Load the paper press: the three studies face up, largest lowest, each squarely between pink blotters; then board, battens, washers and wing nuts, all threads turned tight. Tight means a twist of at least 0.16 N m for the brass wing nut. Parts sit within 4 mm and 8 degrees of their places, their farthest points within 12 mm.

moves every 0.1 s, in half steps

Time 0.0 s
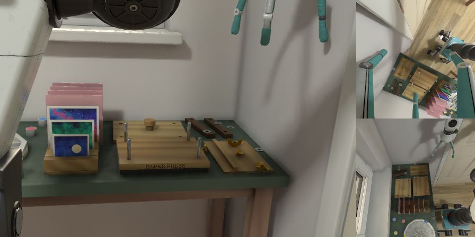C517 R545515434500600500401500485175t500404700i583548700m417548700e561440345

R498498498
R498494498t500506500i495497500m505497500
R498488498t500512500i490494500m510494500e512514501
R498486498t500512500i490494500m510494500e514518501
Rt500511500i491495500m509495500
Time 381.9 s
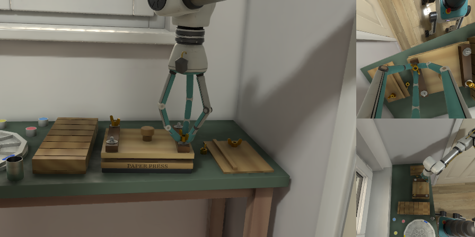C517 R508574456500600500431500572011t500486699i511505699m492505699e555478381

R498500498500628500500t501512496i485491494m508492497
R496500498500592500500
hold
hold
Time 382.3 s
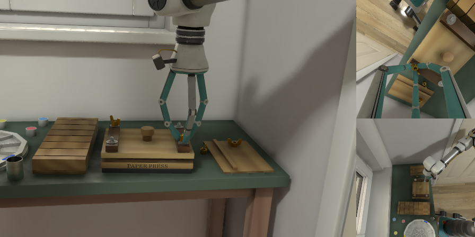C517 R508574456501600500482500598011t500486699i511505699m492505699e555479380

hold
hold
Rt501509497i489493495m506494497
Rt500503499i496498499m502498499
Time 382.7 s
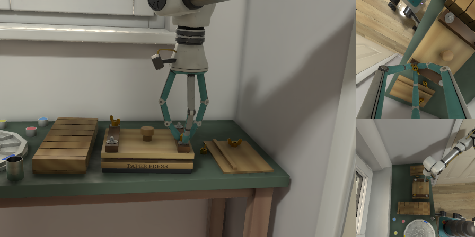C517 R508574456501600500484500599011t500486699i511505699m491505699e555479380

Rt500499500i501500500m499500500
Rt500499500i501501500m499501500
Rt500498500i502501500m498501500
Rt500498500i502501500m498501500
Rt500494500i505503500m494504500
Rt500487500i509506500m489507500
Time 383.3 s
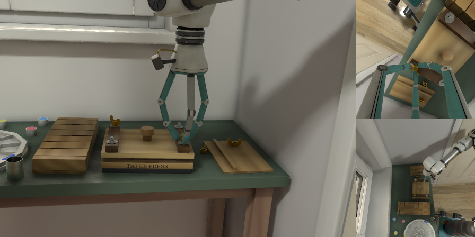C517 R508574456500600500484500599019t500482699i514507700m488507699e555479380

R496496498t500483500i510507500m488507500
R498496498t500489500
Rt500499500
Rt500504500
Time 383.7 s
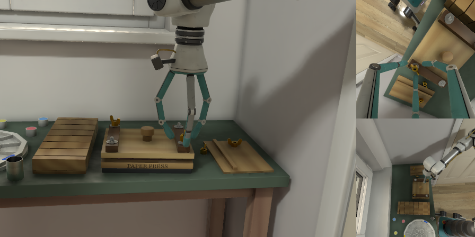C517 R508574456500600500484500599046t500467699i524514700m476514699e555479380

Rt500504500
hold
hold
R498496498
R498494496
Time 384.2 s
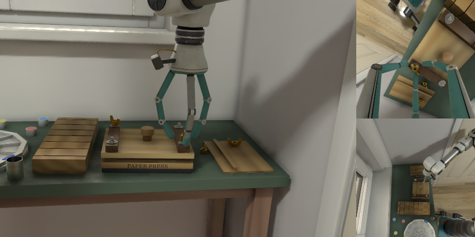C517 R508574456500600500484500599043t500471699i524514700m476514699e555479380

R496490496
R498490498498500500500
R501494508490500499500e497510518
R505500518482500497500e487538539
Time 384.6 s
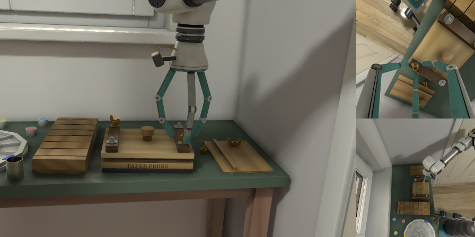C517 R508573456501600497484503599043t500471699i524514700m476514699e555479381

R506504527474500496500
R504504528472500496500
R495500516478500496500
R482498501
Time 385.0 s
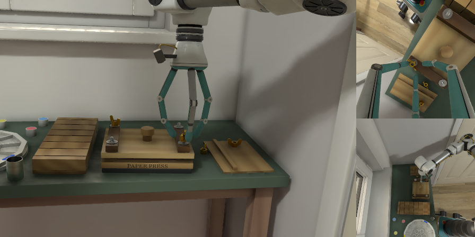C517 R509574459502598483484517597043t500471699i524514700m476514699e551489391

R466498494
R458498501
R457498519
R467498536
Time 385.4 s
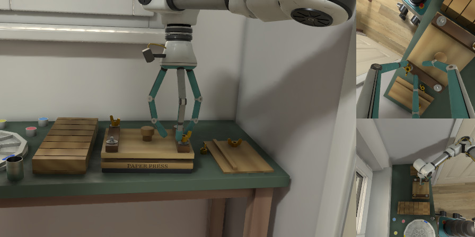C517 R504574459503598482484518597045t500470700i524514700m476514699e548493394

R489498545t500502500
R511496547t500504500
R530498534t500505499
R543498517t500506499
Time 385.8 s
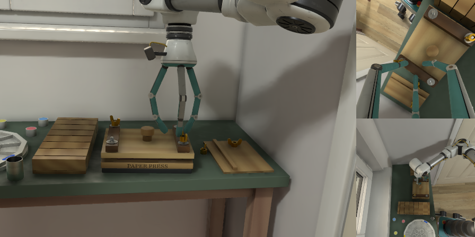C517 R505574467503598482484519597044t500470700i524514700m476514699e546496399

R547498493t500506499
R542496473
R523498456
R502498448t500497500
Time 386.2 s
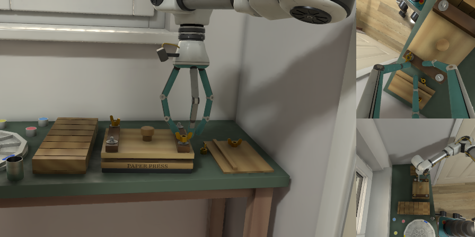C517 R511574464503598482484518597039t500478699i524514700m476514699e549492395

R481498457
R468498470t500493501
R471498484t500492501
Rt500494501
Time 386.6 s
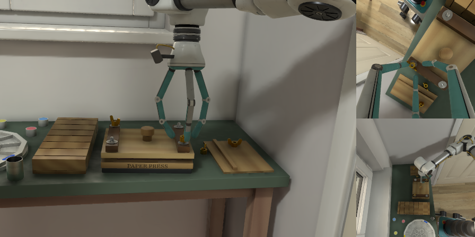C517 R508574459503598482484518597043t500472699i524514700m476514699e550490392

hold
R492498497t500497501
hold
Rt500499501
